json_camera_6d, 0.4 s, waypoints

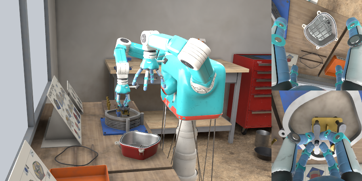R -75 83 1688, -1 97 26, -57 21 -80, 17, tips 0 -14 123, 15 0 123, 0 16 123, -15 0 123. L 61 -28 1362, -2 97 26, 96 9 -25, 126, tips 0 73 123, 73 0 123, 0 -73 123, -73 0 123. Base. Camera 1469, 3 -96 -26
{"right": {"position": [-0.075, 0.083, 1.688], "rotation": [0.824, 0.154, -0.546, -0.567, 0.209, -0.797], "gripper": 0.017, "thumb": [0.000, -0.014, 0.123], "index": [0.015, 0.000, 0.123], "middle": [0.000, 0.016, 0.123], "ring": [-0.015, 0.000, 0.123]}, "left": {"position": [0.061, -0.028, 1.362], "rotation": [0.264, -0.244, 0.933, 0.964, 0.089, -0.250], "gripper": 0.126, "thumb": [0.000, 0.073, 0.123], "index": [0.073, 0.000, 0.123], "middle": [0.000, -0.073, 0.123], "ring": [-0.073, 0.000, 0.123]}, "base": [0.000, 0.000, 0.000]}

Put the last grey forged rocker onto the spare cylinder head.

{"right": {"position": [-0.076, 0.084, 1.688], "rotation": [0.824, 0.153, -0.546, -0.567, 0.210, -0.797], "gripper": 0.024, "thumb": [0.000, -0.018, 0.123], "index": [0.018, 0.000, 0.123], "middle": [0.000, 0.019, 0.123], "ring": [-0.018, 0.000, 0.123]}, "left": {"position": [0.062, -0.028, 1.362], "rotation": [0.264, -0.244, 0.933, 0.964, 0.089, -0.250], "gripper": 0.126, "thumb": [0.000, 0.073, 0.123], "index": [0.073, 0.000, 0.123], "middle": [0.000, -0.073, 0.123], "ring": [-0.073, 0.000, 0.123]}, "base": [0.000, 0.000, 0.000]}
